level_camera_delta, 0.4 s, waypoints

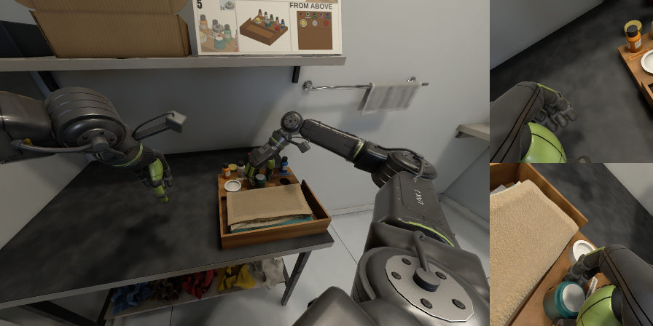R 53 392 446, -1 100 0, -96 -1 -30, 38, tips 15 19 125, 24 73 126, 6 71 126, -10 43 56, -22 42 51. L -192 284 285, 14 99 -10, 32 -14 -94, 46, tips 15 -16 124, 21 -77 125, 4 -78 125, -13 -78 122, -28 -80 109. Base. Head -33 35. Camera 444, 0 58 81, 100 0 0

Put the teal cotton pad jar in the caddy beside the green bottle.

R500500500500500500521t500490500i500510500m500512500r500496504l500498505 L500500500500500500499t500500500i500499499m500500500r500500500l500501500 B500500500 E501500
